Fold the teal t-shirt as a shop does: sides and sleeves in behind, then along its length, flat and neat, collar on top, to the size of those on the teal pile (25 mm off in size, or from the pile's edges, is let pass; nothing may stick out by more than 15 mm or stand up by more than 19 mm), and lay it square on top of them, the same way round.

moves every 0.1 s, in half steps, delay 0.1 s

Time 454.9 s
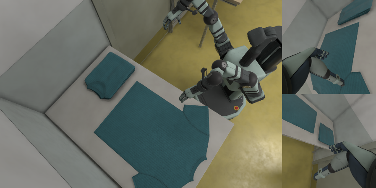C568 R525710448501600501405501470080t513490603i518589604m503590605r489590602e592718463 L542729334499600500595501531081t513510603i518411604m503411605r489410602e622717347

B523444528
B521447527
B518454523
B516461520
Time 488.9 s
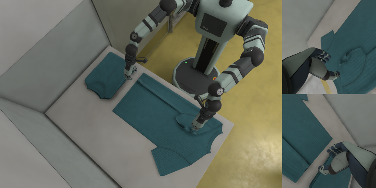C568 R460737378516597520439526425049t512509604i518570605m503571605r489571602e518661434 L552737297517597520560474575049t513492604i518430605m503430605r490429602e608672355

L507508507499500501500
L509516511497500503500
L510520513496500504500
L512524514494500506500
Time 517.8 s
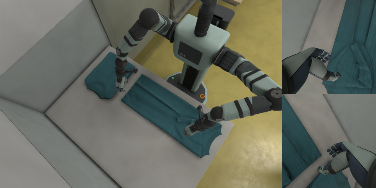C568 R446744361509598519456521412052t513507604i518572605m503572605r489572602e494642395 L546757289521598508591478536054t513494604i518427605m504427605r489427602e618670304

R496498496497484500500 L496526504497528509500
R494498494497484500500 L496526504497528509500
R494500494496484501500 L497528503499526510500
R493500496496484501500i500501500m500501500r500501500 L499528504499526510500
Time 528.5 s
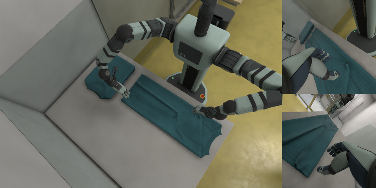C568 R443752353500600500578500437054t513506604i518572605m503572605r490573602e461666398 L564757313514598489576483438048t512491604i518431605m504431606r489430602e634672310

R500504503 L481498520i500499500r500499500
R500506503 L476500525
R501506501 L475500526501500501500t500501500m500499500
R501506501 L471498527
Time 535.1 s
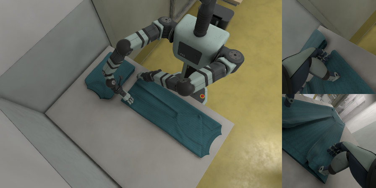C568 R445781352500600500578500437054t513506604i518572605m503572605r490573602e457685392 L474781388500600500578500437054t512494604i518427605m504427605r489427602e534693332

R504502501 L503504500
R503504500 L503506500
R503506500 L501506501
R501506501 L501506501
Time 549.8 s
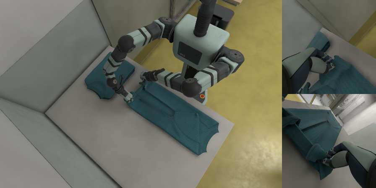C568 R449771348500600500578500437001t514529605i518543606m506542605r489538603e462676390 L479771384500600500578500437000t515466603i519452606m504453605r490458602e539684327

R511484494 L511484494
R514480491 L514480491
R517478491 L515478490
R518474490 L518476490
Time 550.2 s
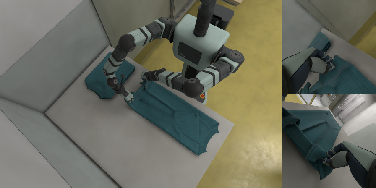C568 R451768347500600500578500437001t514529605i518543606m506542605r489538603e463674390 L481768383500600500578500437000t515466603i519452606m504453605r490458602e541682325

R521472487 L521474487
R524468484 L524470484e525486477
R526466481 L526466481e529482475
R531464480 L529464478
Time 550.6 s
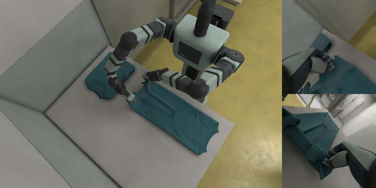C568 R455761343500600500578500437001t514529605i518543606m506542605r489538603e467669389 L485762380500600500578500437000t515466603i519452606m504453605r490458602e545678322

R534464480 L532464478
R535464478 L533466477
R533466477 L533466477
R533468477 L533468477
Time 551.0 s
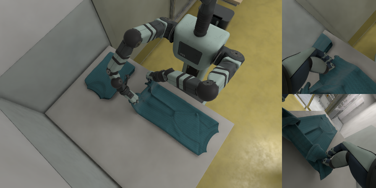C568 R462754339500600500578500437001t514529605i518543606m506542605r489538603e472663388 L492754374500600500578500437000t515466603i519452606m504453605r490458602e553671317

R534472480 L532472478501498499500
R529476481 L529476481
R528480482 L526480481
R524482484 L524484484
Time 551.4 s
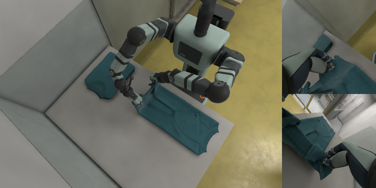C568 R468748334500600500578500437001t514529605i518543606m506542605r489538603e477659387 L498748370500600501578500438000t515466603i519452606m504453605r490458602e562667313

R521484487501500499500 L521486487
R518486490 L518488490
R515490493 L514490491
R510494496 L508494497
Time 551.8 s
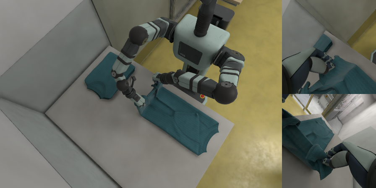C568 R472746330500600501578500437001t514529605i518543606m506542605r489538603e480657386 L502745366500600501578500438000t515466603i519452606m504453605r490458602e568664311

hold
L501498501
hold
hold
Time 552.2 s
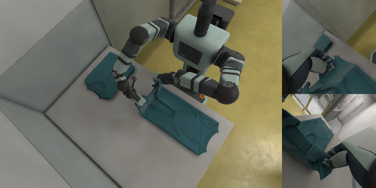C568 R473745330500600501578500437001t514529605i518543606m506542605r489538603e481657386 L503745366500600501578500438000t515466603i519452606m504453605r490458602e569664311

hold
L501500501
L500500503
R500498503
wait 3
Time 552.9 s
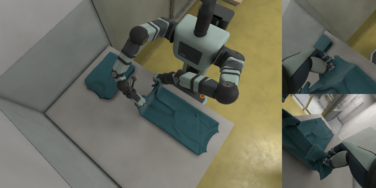C568 R473745330500600501578500437001t514529605i518543606m506542605r489538603e480657386 L503745366500600501578500438000t515466603i519452606m504453605r490458602e569664311

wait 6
B500506500
B500517500
B500529500
L511498494 B500541500
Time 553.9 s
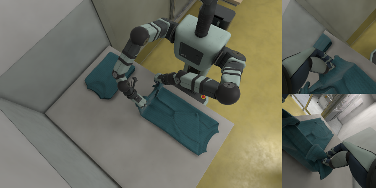C568 R475745328501600500578499437001t514529605i518543606m506542605r489538603e483657384 L505745364501600500578499437000t515466603i519452606m504453605r490458602e571664309

R511498494 B500550500
B500556500
B500560500
B500560500
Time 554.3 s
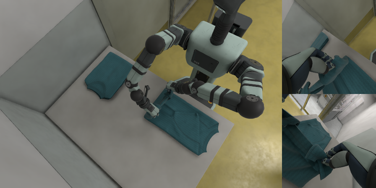C568 R495745313500600501578500437001t514529605i518543606m506542605r489538603e499657371 L524745349500600501578500438000t515466603i519452606m504453605r490458602e588664295

B500557500
B500552500
B500545500
B500535500
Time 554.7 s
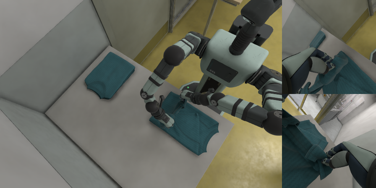C568 R514745297500600501578500437001t514529605i518543606m506542605r489538603e519657355 L544745333500600501578500437000t515466603i519452606m504453605r490458602e607664280

B500523500
B500510500
hold
hold
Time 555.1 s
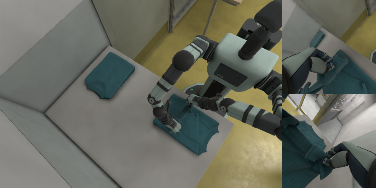C568 R520745292500600501578500437001t514529605i518543606m506542605r489538603e527657348 L550745328500600501578500438000t515466603i519452606m504453605r490458602e615664273

hold
hold
hold
hold
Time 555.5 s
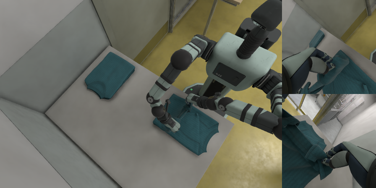C568 R520745292500600501578500437001t514529605i518543606m506542605r489538603e527657348 L550745328500600501578500437000t515466603i519452606m504453605r490458602e616664273

hold
hold
hold
hold
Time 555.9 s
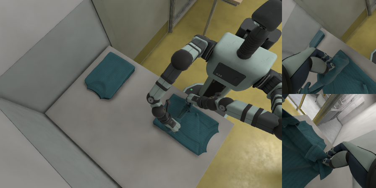C568 R520745292500600501578500437001t514529605i518543606m506542605r489538603e527657348 L550745328500600501578500438000t515466603i519452606m504453605r490458602e616664273

hold
Re476498519
Re460496536
R500498503e457498539
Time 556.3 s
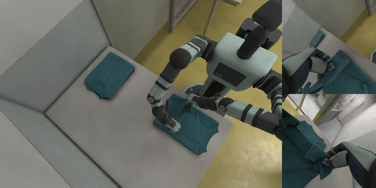C568 R520745292501600501578500437001t514529605i518543606m506542605r489538603e526657350 L550745328500600501578500437000t515466603i519452606m504453605r490458602e616664273

Re458502538
R501496501e460508536
Re461512535
R500498500e461516532
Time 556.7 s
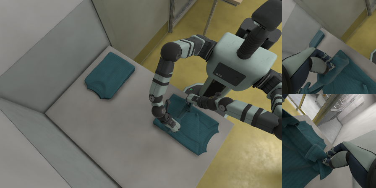C568 R520745292501600501578500437001t514529605i518543606m506542605r489538603e517656359 L550745328500600501578500437000t515466603i519452606m504453605r490458602e616664273

Re462520528
Re465524525
R501498501499502501500e467528523
Re468532522
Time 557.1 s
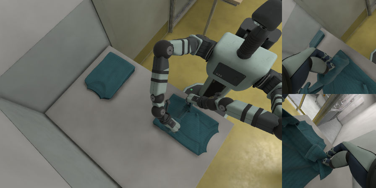C568 R520745292501600501578500437001t514529605i518543606m506542605r489538602e508660366 L550745328500600501578500437000t515466603i519452606m504453605r490458602e616664273

Re469536518
R501498501e472538512
Re473542508
R501498501501500501500r501497498e477542503 L503500500
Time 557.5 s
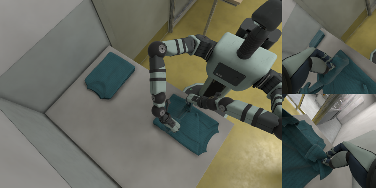C568 R520745292501600500578500437001t514529605i518543606m506542605r489538602e502667370 L550745328500600501578500437000t515466603i519452606m504453605r490458602e616664273

R506502497 L507502498501500501500
R511506494503500503500 L513506496503500503500
R518508493503500506500 L517508491501500504500
R520508491503500506500 L520510491501500504500
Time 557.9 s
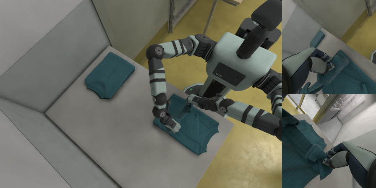C568 R521746291499600502578502437001t514529605i518543606m506542605r489538602e499673370 L551746328499600502578502438000t515466603i519452606m504453605r490458602e617665272

R520510491503500506500 L520512491504500504500
R520512491503500506500 L518512490504502504500
R521514490504500504500 L522514488504502507500
R524516487506500506500 L525516488504500507500
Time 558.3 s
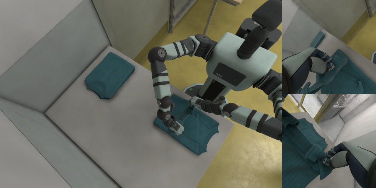C568 R525749289495600504578506437001t514529605i518543606m506542605r489538602e501672366 L554749325496600504578506437000t515466603i519452606m504453605r490458602e621668268

R527520484506500508500 L527520487506500508500
R529522484506500508500 L528522485506500508500
R529524484506500508500 L531524482506500508500
R529526484507500510500 L531526482507500510500
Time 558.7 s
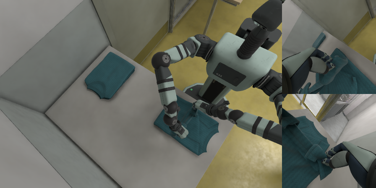C568 R530754286490599509577514438001t514529605i518543606m506542605r489537602e505673359 L560754322489599508577514438000t515465603i519452606m504453605r490458602e629674263

R529528484507500510500 L528528482509500511500
R531530482509502511500 L528530482509500511500
R531532482507500513500 L531532482509500511500
R529530484507500513500 L529532484509500511500
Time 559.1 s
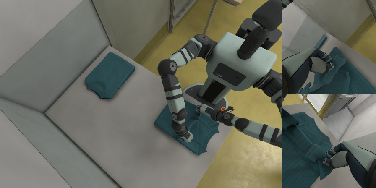C568 R536760281482597515575524439001t514529605i518543606m506542605r489537602e512674349 L566760317481597515575524439000t515465603i519452606m504453605r490458602e641684258

R525530485507500510500 L527532484509500511500
R525530485507500510500 L525530485509500508500
R524530487507500510500 L522530485509500508500
R522528488507500510500 L522528485507500510500e540540505
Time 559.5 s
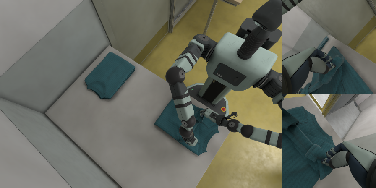C568 R541767278474594521573534441001t514529605i518543606m506542605r489537602e521677340 L572767314474594521573534441000t515465603i519452606m504453605r490458602e652694257

R520524488506500508500 L521524487506500508500
R518522490504500507500e532532472 L520522488504500507500
R515520493504500507500 L515520490504500507500
R514518494506500506500 L513518493506500506500
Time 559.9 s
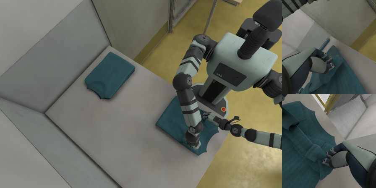C568 R545773275468591526571541442001t514529605i518543606m506542605r489537602e529682334 L576773310468591526571541442000t515465603i519452606m504453605r490458602e660701258

R513514493504500504500 L513516493504500504500
R511514494501500504500 L513514496503500503500
R513512496501500504500 L508512494501500504500
R510510496501500504500 L510510496501500504500
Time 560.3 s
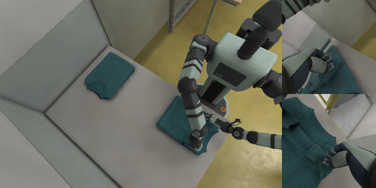C568 R548776273465589528569545443001t514529605i518543606m506542605r489537602e535686330 L579777308465589528569545444000t515465603i519452606m504453605r490458602e664704259

R506506500503500503500 L507506498503500503500t502475487
hold
hold
hold
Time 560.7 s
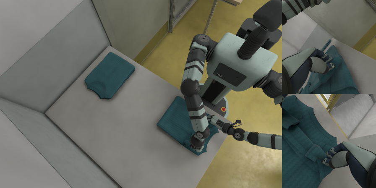C568 R549778272463588530568547444001t514529605i518543606m506542605r489537602e538688328 L580778308463588530568547444000t515465603i519451606m504453605r490458602e665705259

hold
hold
R497498503 L497498503
hold
hold
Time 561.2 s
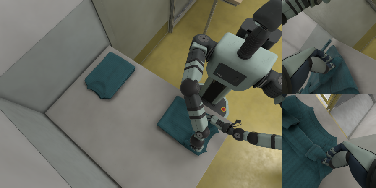C568 R549778272463588530568547444001t514529605i518543606m506542605r489537602e538688328 L579778308464588530568547444000t515465603i519451606m504453605r490458602e665705259

L500500503
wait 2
R503500503497500497500 L504500501497500497500
R506502500494500492500 L508500497493500493500r500501500
R507502498491500489500t501525489i498488495m498495497r500501499 L507500496491500489500t500482492i498514494m499505498r500498500
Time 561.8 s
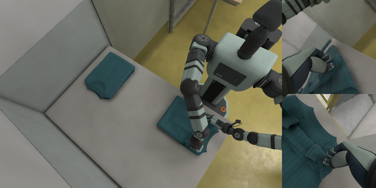C568 R549778272464589529569546444001t514529605i518543606m506542605r489537602e537688329 L580778308464589529569546444000t515465603i519451606m504453605r490458602e665705259

R506500500490500487500t500514496i499496498m497500499r500506500 L504500499488500486500t499494498i499507497m499502499r500496500
R501498501486500483500t499501499i500507500m498506500r500509500 L501500501486500483500t498507501i499498499m499496500r500494500
R496498504483500481500t499504499i500502499m499504500 L499500504484500479500t498504501i500501499m500499500
R493498507483500478500t499500499i500504499m499506500r501509500 L496500507483500478500t498507500i500497499m500496500r500494500
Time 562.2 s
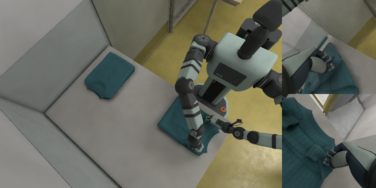C568 R550778271473594522573534441003t513530605i518546606m504545605r489543602e530688332 L581778306473594521573534441003t514467604i518451606m503452605r490454602e663701258

R493500507483500478500t499501499i500501499r500504500 L495498509481500479500t499504501i500498500m500499501r500497500
R493500507483500481500t499497499i500505499m500506499r500505500 L494498506483500481500t500505500i500495500m500495500r500494500
R493500507486500483500t499493500i500508499m500506500r500506500 L496500504486500483500t500506500i500493500m500493500r500493500
R497500506488500486500t499488500i500512499m500508500r500508500 L496502504488500486500t500509500i500491500m500490500r500490500
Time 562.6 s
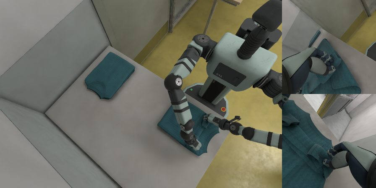C568 R549779271489599509577514438009t513529604i518551605m503551605r489550602e518691338 L580779307489599509577514438012t512474605i518449605m503449605r489449602e653694257

R497500503490500487500t500488500i500510500m500509500r500509500 L499502504490500487500t500511500i500489500m500489500r500489500
R499500504493500490500t500489500i500509501m500511500r500510500 L499500504491500492500t500511500i500489500m500489500r500489500
R499502504494500492500t501491500i500507501m500509500r500510500 L499500504493500493500
R500500503 L500500503
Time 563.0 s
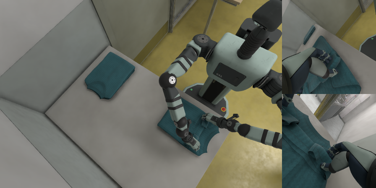C568 R549779272498600501578502437033t512517604i518563605m503561605r489561602e513694343 L580779307498600501578502437035t512484605i518437605m503436605r489436602e645690257

Rr500504500
hold
hold
hold
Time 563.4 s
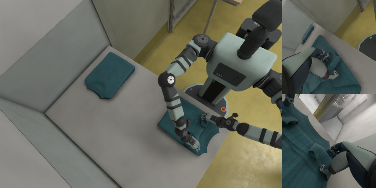C568 R549779272500600500578500437043t513511604i518567605m503567605r489567602e512695343 L580779307500600500578500437043t512488605i518433605m503432605r489432602e643689257

hold
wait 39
R508500497 L508502497
R515502490 L514502491501500499500
R518502487 L517502488e527504498
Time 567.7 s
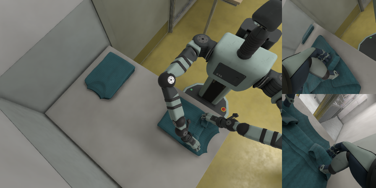C568 R550780271500600500578500437043t513511604i518567605m503567605r489568602e512695343 L581779307500600499578500437043t512488605i518433605m503432605r489432602e644690257

R518500490 L517500488e524508501
R518500490 L517500488
R517498488 L517500488
R517498488 L517500488
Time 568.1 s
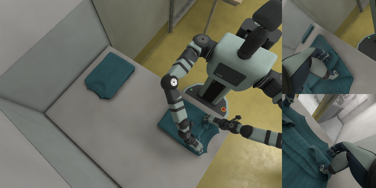C568 R554780268500600500578500437044t513511604i518567605m503567605r489568602e516696340 L584780304500600500578500437044t512488605i518432605m503432605r489432602e650690257

R517498488 L518500490
R518500490 L518500490
R515500490 L517500488
R515498490 L517500488
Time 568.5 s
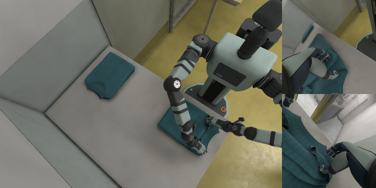C568 R557780265500600500578500437044t513511604i518567605m503567605r489568602e519697337 L588780301500600500578500437044t512488605i518432605m503432605r489432602e656690258

R515498490e513514490 L517498488
R518500490 L515498490
R517500488 L515500490
R517498488 L517500488i500500501
